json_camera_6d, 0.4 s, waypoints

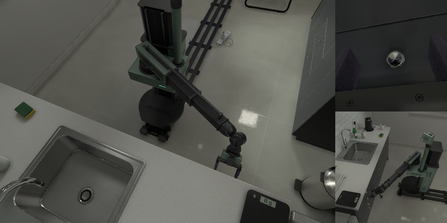R 295 306 1041, -25 94 24, 91 32 -26, 94. Camera 1872, -7 -51 -86
{"arm": {"position": [0.295, 0.306, 1.041], "rotation": [0.323, -0.156, 0.933, 0.912, 0.315, -0.263], "gripper": 0.094}}

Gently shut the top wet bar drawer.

{"arm": {"position": [0.317, 0.263, 1.065], "rotation": [0.323, -0.158, 0.933, 0.911, 0.317, -0.262], "gripper": 0.094}}
